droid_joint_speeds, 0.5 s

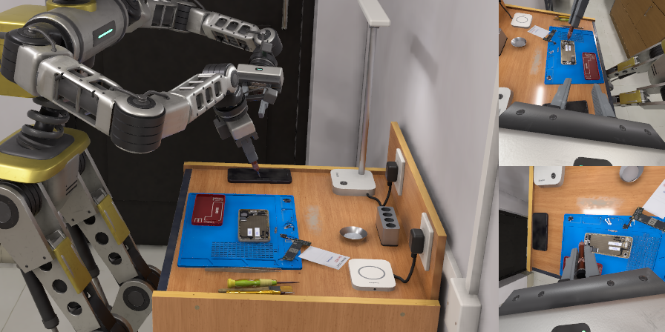R joints 76 29 -86 109 -112 67 52, 430 16 163, 23 40 -89, 53 -82 -23, 11. L joints 34 75 -44 105 -52 67 -78, 380 236 184, 0 -80 -60, -100 0 0, 40. Torso joints 388. Base. Camera 797 -1607 825, -20 90 -38, 97 23 3

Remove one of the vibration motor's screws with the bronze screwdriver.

[0.09, -0.69, -0.05, -0.88, 0.36, 0.73, 0.90, 1.00, 0.00, 0.00, 0.00, 0.00, 0.00, 0.00, 0.00, 0.64, 0.000, 0.000, 0.000, 0.000]
